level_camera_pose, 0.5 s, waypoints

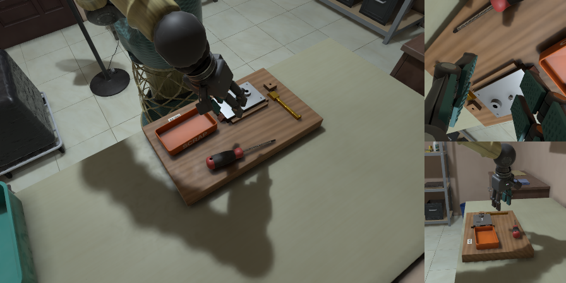R 12 467 431, 34 91 21, -87 23 43, 50. Base. Camera 640, -5 82 57, 100 6 0
R503617358534591521413523543050 B500500500

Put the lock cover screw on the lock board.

R507625373505600502402505483050
